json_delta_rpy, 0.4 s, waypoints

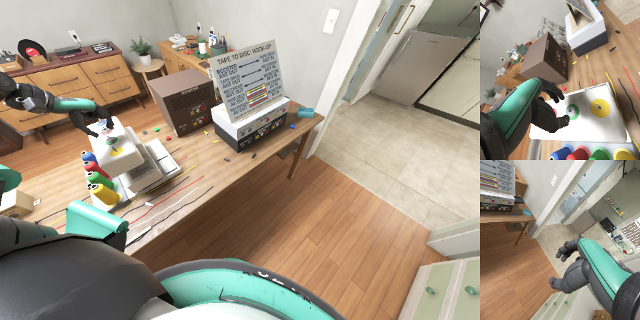R 314 -398 544, 14 0 -99, 99 0 14, 44, tips 16 17 125, 24 76 125, 6 76 125, -10 40 66, -21 39 59. L 336 630 290, 2 2 -100, -98 17 -1, 34, tips 15 -22 124, 23 -71 125, 6 -72 125, -10 -40 66, -22 -39 60. Base. Head 20 48. Camera 94 27 643, 59 23 -77, 34 -94 -2

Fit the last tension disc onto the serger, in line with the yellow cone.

{"right": {"position": {"x": 0.0, "y": -0.2, "z": -0.1}, "grip": 0.46, "thumb": {"thumb_x": 0.0, "thumb_y": -0.2, "thumb_z": 0.0}, "index": {"index_x": 0.0, "index_y": 0.1, "index_z": 0.0}, "middle": {"middle_x": 0.0, "middle_y": -0.4, "middle_z": 0.0}, "ring": {"ring_x": -0.1, "ring_y": 0.1, "ring_z": -0.7}, "little": {"little_x": 0.5, "little_y": -0.2, "little_z": -0.1}}, "left": {"position": {"x": -77.5, "y": 39.8, "z": 95.6}, "rotation": {"roll": -1.3, "pitch": 0.4, "yaw": 25.5}, "grip": 0.44, "thumb": {"thumb_x": 0.0, "thumb_y": 4.0, "thumb_z": 0.0}, "index": {"index_x": 0.0, "index_y": -4.0, "index_z": 0.0}, "middle": {"middle_x": 0.0, "middle_y": -4.0, "middle_z": 0.0}, "ring": {"ring_x": 0.0, "ring_y": -0.1, "ring_z": 0.3}, "little": {"little_x": 0.0, "little_y": 0.1, "little_z": 0.4}}}
